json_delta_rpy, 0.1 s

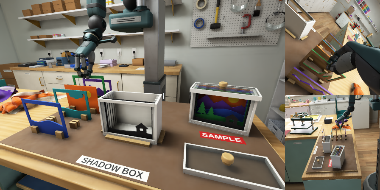R 69 524 155, 3 7 -100, 0 100 7, 0, tips 15 39 124, 21 52 125, 4 54 125. Base. Camera -316 980 263, 30 -89 -34, -95 -30 -3

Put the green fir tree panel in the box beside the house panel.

{"arm": {"position": {"x": 0.0, "y": 0.3, "z": 21.6}}}
